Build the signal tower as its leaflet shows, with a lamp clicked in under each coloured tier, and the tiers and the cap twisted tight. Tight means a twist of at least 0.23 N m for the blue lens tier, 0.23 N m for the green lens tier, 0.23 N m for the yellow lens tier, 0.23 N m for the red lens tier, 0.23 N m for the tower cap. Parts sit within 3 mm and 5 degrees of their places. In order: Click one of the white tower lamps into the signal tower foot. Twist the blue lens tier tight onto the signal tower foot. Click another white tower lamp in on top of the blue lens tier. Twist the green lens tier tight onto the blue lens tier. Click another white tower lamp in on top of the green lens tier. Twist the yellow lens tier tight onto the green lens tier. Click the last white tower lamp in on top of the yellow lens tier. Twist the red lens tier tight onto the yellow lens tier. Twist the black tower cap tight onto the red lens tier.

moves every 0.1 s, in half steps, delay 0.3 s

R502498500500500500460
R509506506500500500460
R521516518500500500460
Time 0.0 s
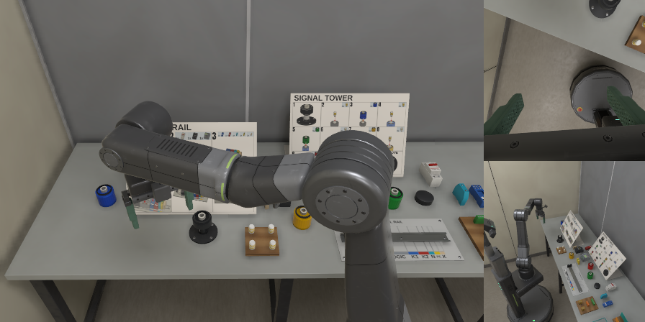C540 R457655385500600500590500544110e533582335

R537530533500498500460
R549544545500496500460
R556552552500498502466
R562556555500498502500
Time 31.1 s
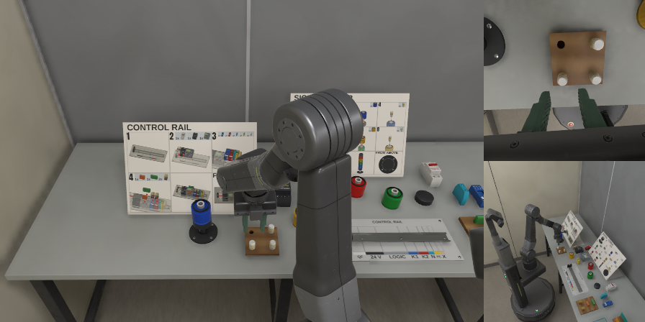C540 R508709419500600500600500507036e526580361

hold
R500516500
R500536500
R500548500
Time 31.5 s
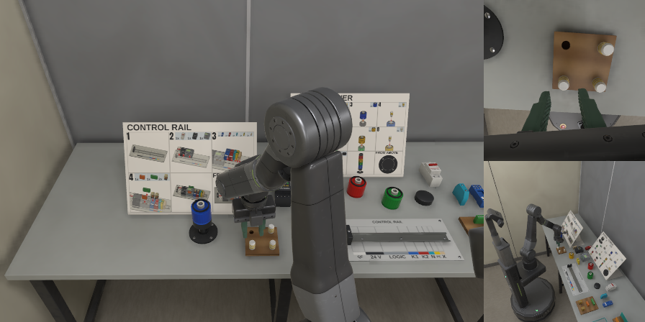C540 R508712419500600500599500515036e524581364

R500550498
R500540498
R500526498502498502500
R500512498
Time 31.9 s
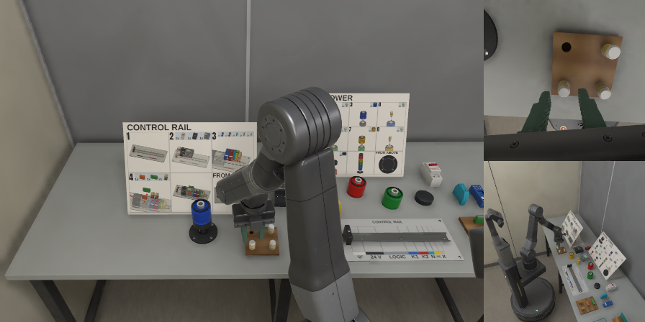C540 R508719419500600500599500515036e520584369

R500502500500500500500
hold
R500500498500500500476
hold
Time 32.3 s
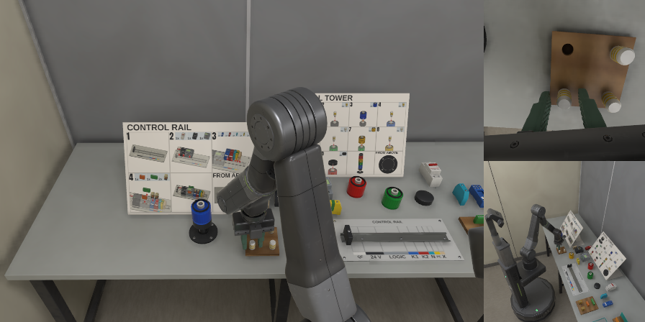C540 R508726419499600500599500516036e517587374

hold
hold
hold
hold
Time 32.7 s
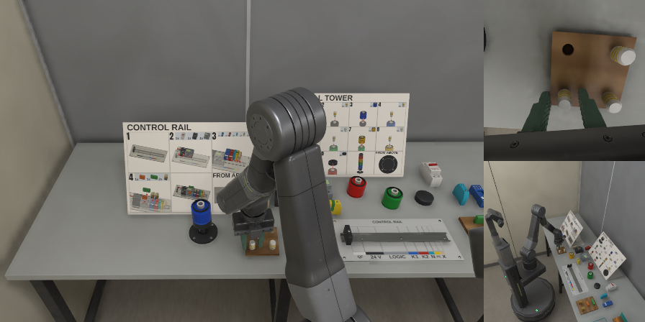C540 R508726419500600500599500516026e517587374

R500498500500500500494
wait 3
R502480498
R500456498
R493432503
R483418507
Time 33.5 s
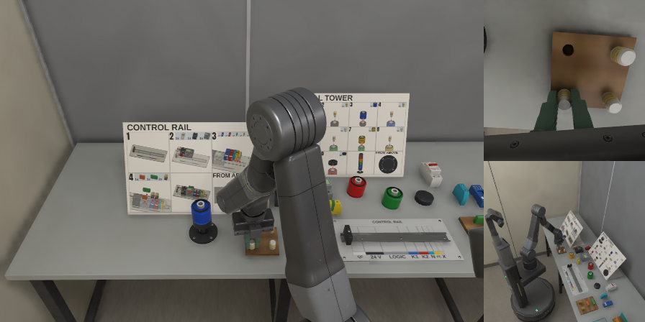C540 R508726419500600500599500516017e517587374

R465416514500494500500
R449420524500486500500
R436430530500480500500
R427438534500476500500
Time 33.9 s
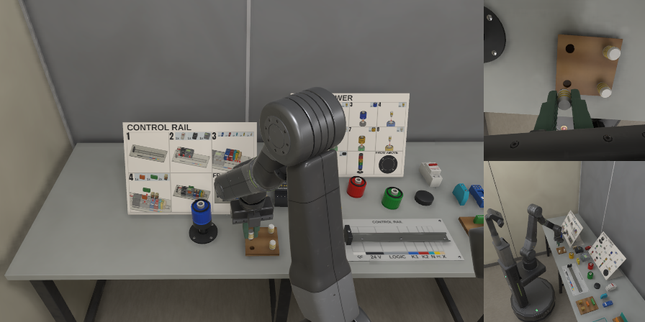C540 R506712420500600500599500516017e523582364

R423444535500476500500
R423450537500476500500
R427460534500476502500
R436470530500478502500
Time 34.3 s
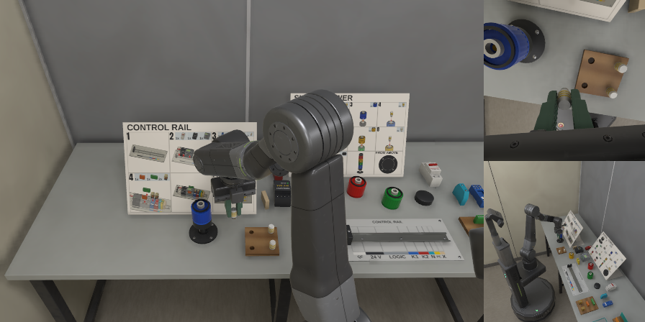C540 R492696426500600500595500530017e523580360

R449484524500482500500
R462500518500486500500
R478514508502488502500
R493520503502492502500
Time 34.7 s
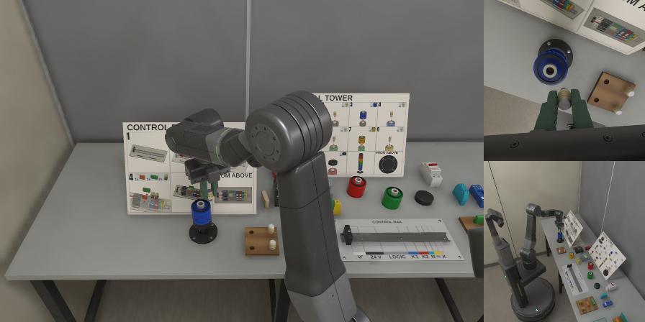C540 R476687434500600500589500547017e516583364

R500512500
hold
hold
R503506496
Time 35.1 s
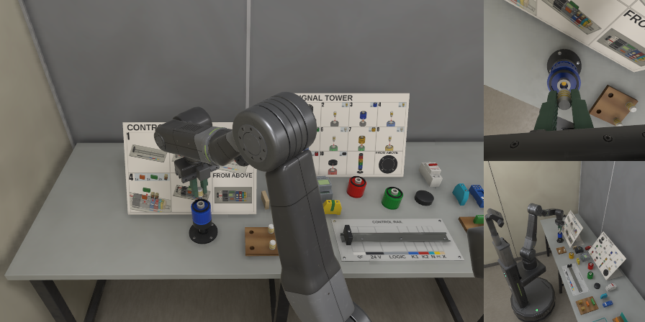C540 R470689437499600500584500554017e512586367

R503514496
R501516496
R501514494
R503514496
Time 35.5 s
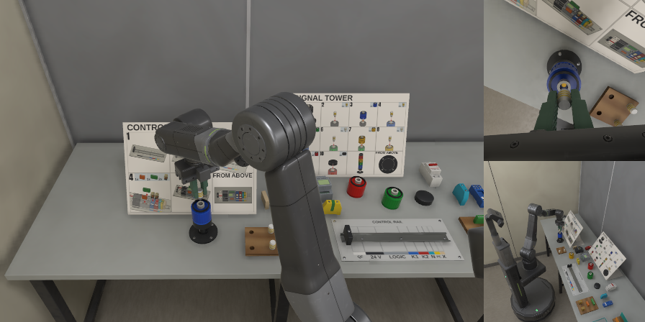C540 R470691437499600500584500554017e512586367

R502514498500500500500
R502516498
R502516498
R502516498
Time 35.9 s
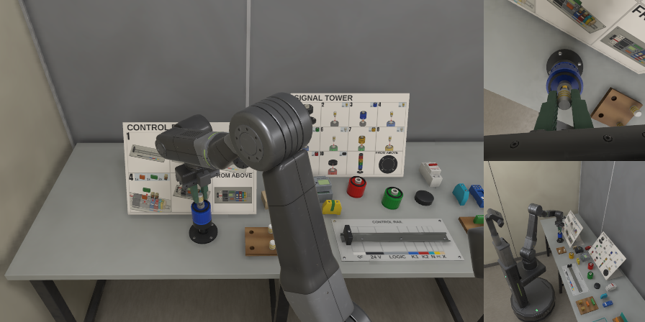C540 R470694436499600500584500554017e511587368

R502518498
R502520498
R502522498
hold
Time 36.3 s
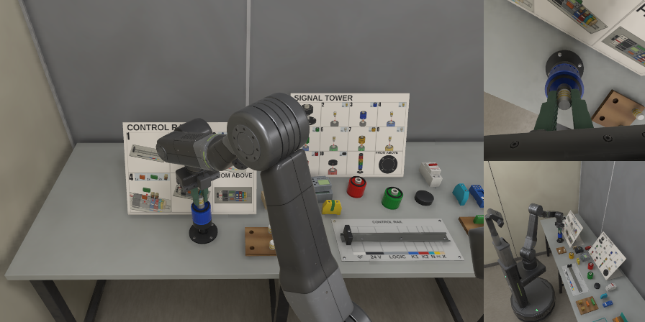C540 R470697436499600500584500554017e510587369

hold
R503508496
R503498496
R503496496
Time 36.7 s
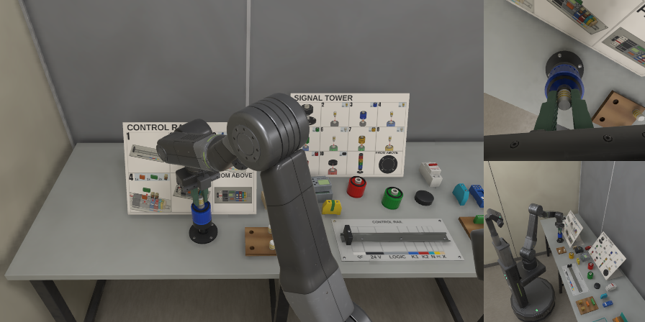C540 R470697436499600501584500555017e510587369

hold
hold
R503494496498500500511
hold
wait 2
